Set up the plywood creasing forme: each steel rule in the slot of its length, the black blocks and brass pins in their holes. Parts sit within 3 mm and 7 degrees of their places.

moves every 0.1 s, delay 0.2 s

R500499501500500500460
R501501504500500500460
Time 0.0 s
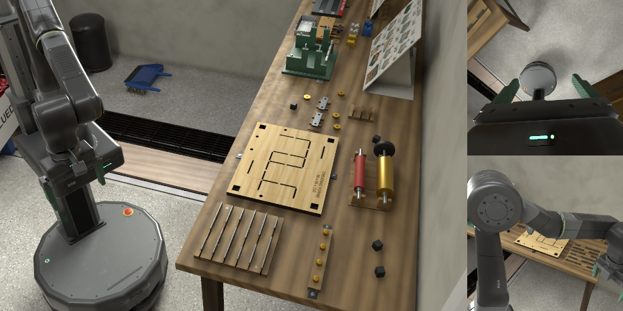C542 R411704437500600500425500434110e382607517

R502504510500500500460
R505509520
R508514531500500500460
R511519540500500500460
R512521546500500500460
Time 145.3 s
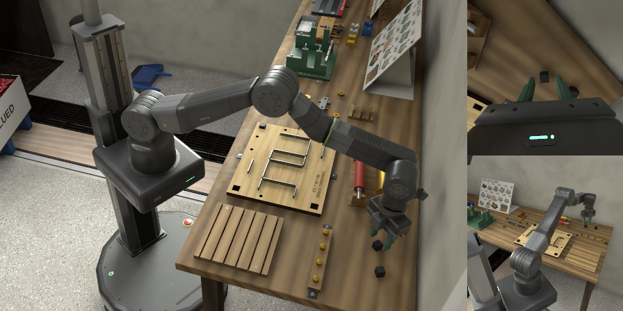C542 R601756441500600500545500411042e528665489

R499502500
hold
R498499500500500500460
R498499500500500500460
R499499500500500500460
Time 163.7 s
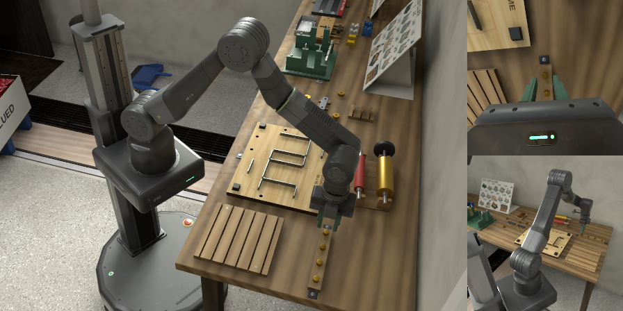C542 R567751451500600500595500469032e508636494

R499511500
R499509500
R499506500
hold
hold
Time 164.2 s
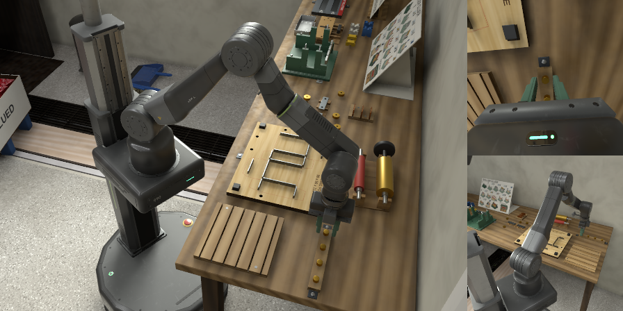C542 R567757451500600500595500469032e511638493

R499499500500500500468
hold
hold
hold
hold
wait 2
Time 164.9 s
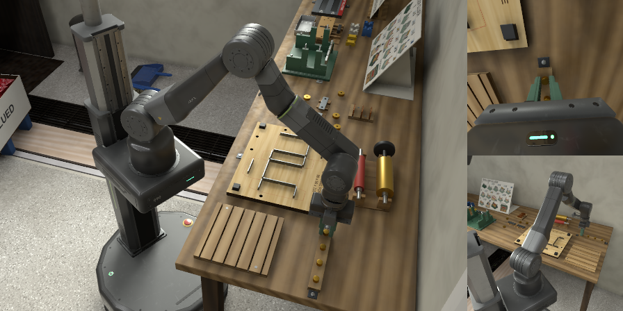C542 R567758451500600500595500469014e511639493

hold
R499493501
R499486501
R498478502
R496475506
R493480516
R488489526
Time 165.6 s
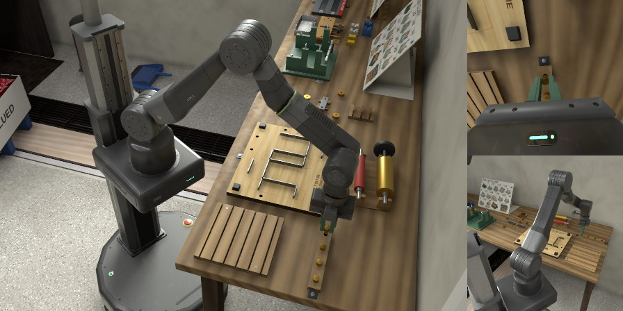C542 R567751451500600500595500469014e507634495

R484495537
R481498544
R479499548
R478500549
R478500549
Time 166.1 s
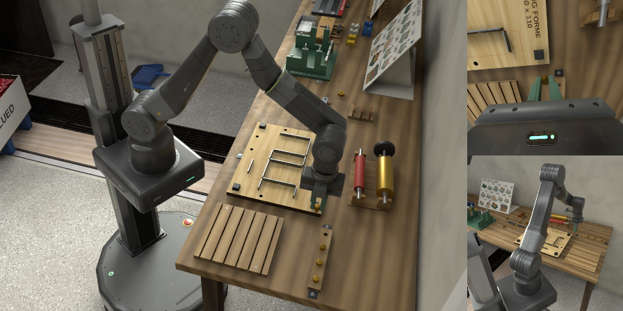C542 R559747470500600500595500469014e499625507

R479499549
R479499549
R479499548
R478499548
R478499549
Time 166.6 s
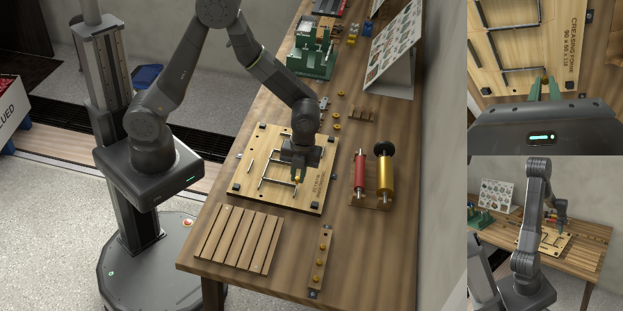C542 R548747497500600500595500469014e491617521

R479499549
R479499548
R479499548
R479499548
R479500548
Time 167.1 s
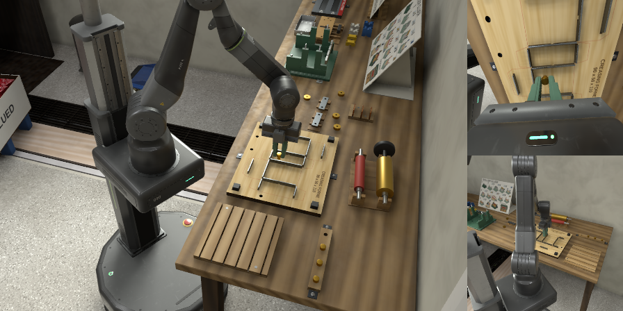C542 R536747524500600500595500469014e481613534

R480500548
R481502544
R484505537
R489508526
R493510516
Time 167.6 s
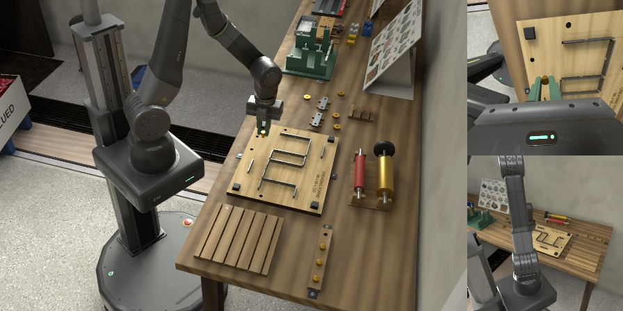C542 R525748550500600500595500469014e475612544

R497507507
hold
hold
hold
hold
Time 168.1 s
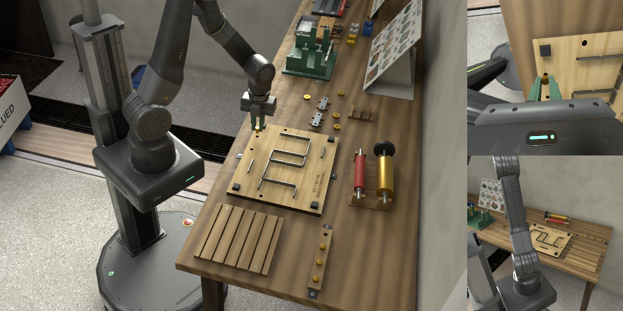C542 R523751556500600500595500469014e476613548

R500500498
hold
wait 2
R500504499
R500508499
R500509499
